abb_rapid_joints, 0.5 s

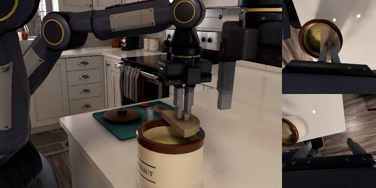R joints 48 9 37 67 -26 101 -13, 389 -447 275, -1 0 -100, -8 -100 0, 110. L joints -55 64 -15 34 0 98 127, 449 -205 189, 0 0 -100, 99 -16 0, 12. Torso joints 506. Base. Camera 104 -675 400, 43 86 -28, 89 -45 0
T_ROB_R: MoveAbsJ [47.7,9.0,36.6,67.0,-25.5,100.7,-12.7], vmax, fine, tool0;
T_ROB_R: g_MoveTo 110.0;
T_ROB_L: MoveAbsJ [-55.1,63.6,-15.4,33.9,-0.1,98.1,127.4], vmax, fine, tool0;
T_ROB_L: g_MoveTo 11.5;
Set_torso [506.3];
Set_base [0.0,0.0,0.0];

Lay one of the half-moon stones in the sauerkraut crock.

T_ROB_L: MoveAbsJ [-55.3,62.7,-15.3,44.7,-0.1,88.3,127.0], vmax, fine, tool0;
T_ROB_L: g_MoveTo 0.1;
Set_base [0.0,-0.1,0.0];
